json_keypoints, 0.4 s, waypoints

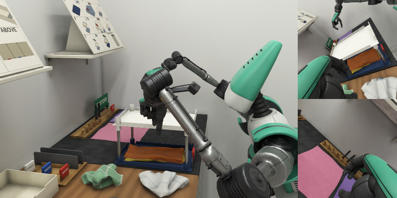R 660 -316 214, 21 3 -98, 96 17 21, 31, tips 15 24 124, 24 70 125, 6 69 125, -10 41 66, -21 39 60. L 497 293 241, 6 -20 -98, -27 94 -21, 41, tips 15 -19 125, 24 -74 126, 7 -75 125, -10 -40 66, -22 -39 59. Base. Camera 330 1161 556, 21 -94 -25, -98 -22 0
{"right": {"points": [635.3, -319.8, 331.4, 635.5, -320.7, 208.8, 684.4, -312.1, 219.3], "thumb": [14.7, 24.0, 124.2], "index": [24.1, 70.1, 125.2], "middle": [6.3, 69.3, 125.0], "ring": [-9.8, 40.7, 65.5], "little": [-21.5, 38.9, 59.5]}, "left": {"points": [490.7, 317.8, 358.0, 489.1, 322.0, 234.3, 505.7, 264.8, 247.1], "thumb": [15.2, -18.7, 124.7], "index": [24.0, -74.5, 125.9], "middle": [6.6, -74.7, 125.5], "ring": [-9.8, -40.0, 65.8], "little": [-21.5, -39.3, 59.3]}, "base": [0.0, 0.0, 0.000]}

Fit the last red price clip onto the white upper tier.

{"right": {"points": [634.9, -319.1, 331.2, 635.2, -320.2, 208.6, 683.6, -311.4, 218.9], "thumb": [14.8, 23.8, 124.2], "index": [24.1, 69.2, 125.1], "middle": [6.2, 68.5, 125.0], "ring": [-9.9, 40.7, 65.4], "little": [-20.7, 38.8, 58.8]}, "left": {"points": [490.5, 317.3, 357.4, 489.0, 321.3, 233.8, 505.4, 264.6, 246.5], "thumb": [14.5, -19.2, 124.7], "index": [24.0, -74.0, 125.9], "middle": [6.6, -74.3, 125.4], "ring": [-9.8, -40.0, 65.4], "little": [-20.8, -39.3, 58.5]}, "base": [10.4, -30.3, 0.055]}
